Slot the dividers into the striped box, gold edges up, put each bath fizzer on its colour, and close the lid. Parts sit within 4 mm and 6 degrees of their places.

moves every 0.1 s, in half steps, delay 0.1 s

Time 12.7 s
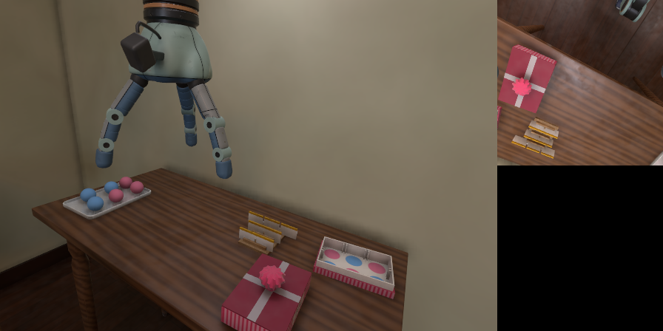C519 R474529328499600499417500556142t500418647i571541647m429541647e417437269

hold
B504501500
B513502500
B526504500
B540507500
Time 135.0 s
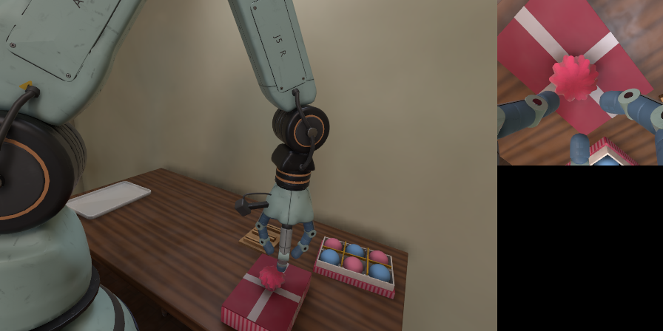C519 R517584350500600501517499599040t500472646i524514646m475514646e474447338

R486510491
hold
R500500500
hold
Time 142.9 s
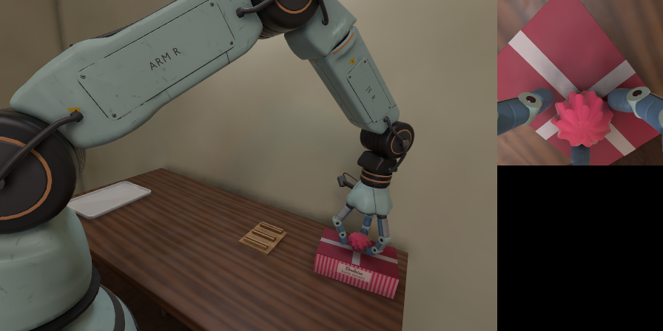C519 R568591376499600502599501489056t500464647i531519647m469518646e503476350

R500494500i500499500
R500480500
R499462498
R499440496
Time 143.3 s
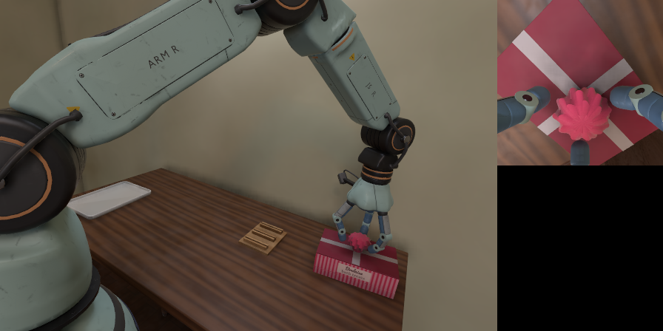C519 R568588376499600502599501489058t500463647i532519647m468518646e503475349

R494428490
R483426472
R470430456
R464442447
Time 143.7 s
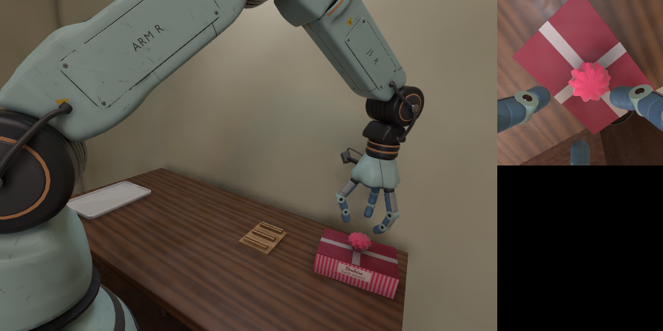C519 R566573372500600503599501489058t500463647i532519647m468518646e497466346

R467458448
R474472461
R484484474
R493494488
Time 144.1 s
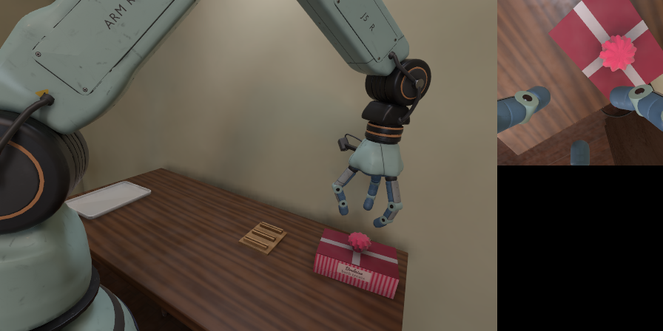C519 R559564362500600503599501489058t500463647i532519647m468518646e488456340

hold
hold
R501500502
hold
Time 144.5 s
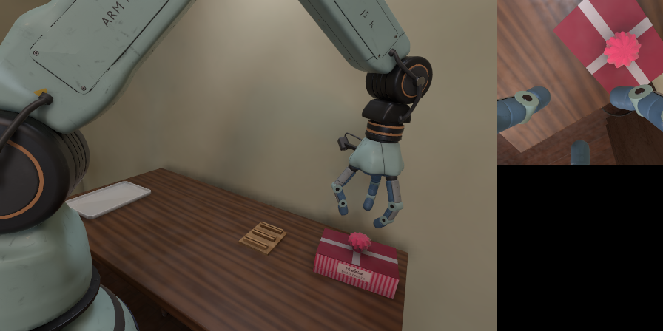C519 R559564361499600503599501489058t500463647i532519647m468518646e487456339

R500500500
hold
hold
hold
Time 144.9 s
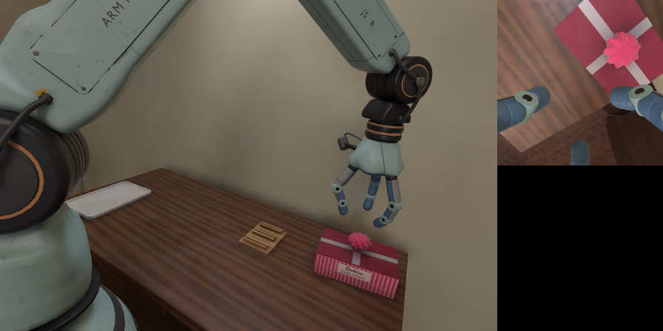C519 R559564362499600502599501489058t500463647i532519647m468518646e487456339

hold
hold
hold
hold
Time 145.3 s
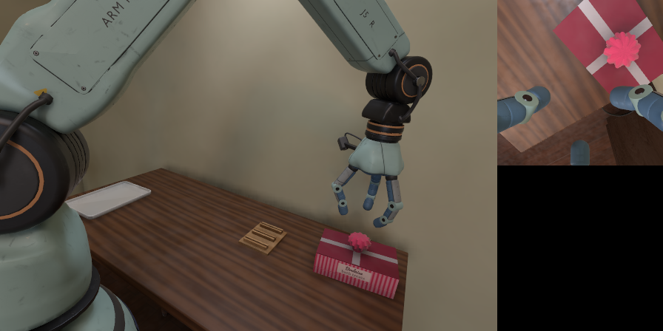C519 R559564362499600503599501489058t500463647i532519647m468518646e487456339

done
